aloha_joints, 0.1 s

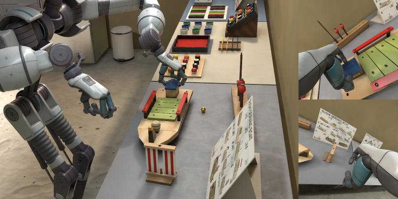R joints 125 98 -96 134 -116 71 -128, 527 -465 283, 1 0 -100, 98 -21 1, 16, tips 24 32 133, 26 84 135, 9 54 93. L joints 109 60 -105 132 40 -74 88, 592 194 118, -3 -1 -100, -99 -10 3, 33, tips 23 -22 139, 24 -94 139, 9 -56 79. Torso joints 482. Base. Camera 1179 -1624 1000, -33 83 -45, 94 34 -6
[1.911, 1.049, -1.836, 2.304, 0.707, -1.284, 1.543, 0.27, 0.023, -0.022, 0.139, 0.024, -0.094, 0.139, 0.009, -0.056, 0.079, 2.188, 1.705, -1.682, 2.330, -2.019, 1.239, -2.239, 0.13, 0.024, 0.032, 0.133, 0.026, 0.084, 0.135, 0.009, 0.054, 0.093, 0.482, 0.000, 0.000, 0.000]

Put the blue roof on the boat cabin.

[1.911, 1.049, -1.835, 2.305, 0.708, -1.285, 1.542, 0.15, 0.024, -0.031, 0.137, 0.025, -0.085, 0.138, 0.009, -0.056, 0.079, 2.189, 1.705, -1.682, 2.330, -2.019, 1.240, -2.239, 0.13, 0.024, 0.032, 0.133, 0.026, 0.084, 0.135, 0.009, 0.054, 0.093, 0.482, 0.000, 0.000, 0.000]
